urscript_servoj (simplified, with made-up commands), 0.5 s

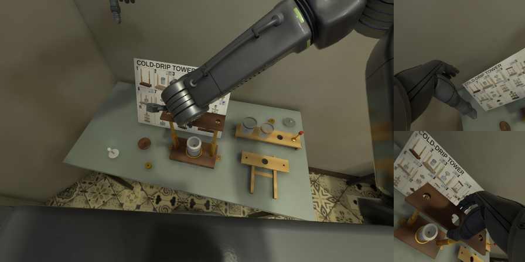R joints 121 3 -121 121 71 -72 131, 418 32 282, 1 1 -100, 98 -18 1, 51, tips 12 7 105, 20 70 105, 5 71 105, -9 36 47, -18 35 43. L joints 142 44 -119 102 97 -69 54, 537 189 517, 0 0 -100, -100 0 0, 81, tips 13 10 103, 18 -89 104, 3 -90 105, -11 -90 102, -24 -88 86. Torso joints 766. Base. Head 3 59. Camera 122 5 680, 52 3 -85, 5 -100 0
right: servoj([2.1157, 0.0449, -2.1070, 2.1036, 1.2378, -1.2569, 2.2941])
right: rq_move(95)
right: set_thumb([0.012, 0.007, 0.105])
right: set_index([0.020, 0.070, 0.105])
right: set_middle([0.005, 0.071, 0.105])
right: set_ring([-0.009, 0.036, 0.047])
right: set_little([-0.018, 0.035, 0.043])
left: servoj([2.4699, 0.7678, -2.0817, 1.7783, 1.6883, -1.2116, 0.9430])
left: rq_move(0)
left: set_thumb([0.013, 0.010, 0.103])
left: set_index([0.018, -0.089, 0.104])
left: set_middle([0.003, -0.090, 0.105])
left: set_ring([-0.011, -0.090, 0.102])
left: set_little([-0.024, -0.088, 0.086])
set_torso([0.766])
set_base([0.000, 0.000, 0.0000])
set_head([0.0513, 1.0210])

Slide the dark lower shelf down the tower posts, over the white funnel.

right: servoj([2.0846, 0.0304, -2.1287, 2.0988, 1.2011, -1.2558, 2.3213])
right: rq_move(141)
right: set_thumb([0.014, 0.029, 0.102])
right: set_index([0.019, 0.059, 0.104])
right: set_middle([0.005, 0.060, 0.103])
right: set_ring([-0.009, 0.035, 0.047])
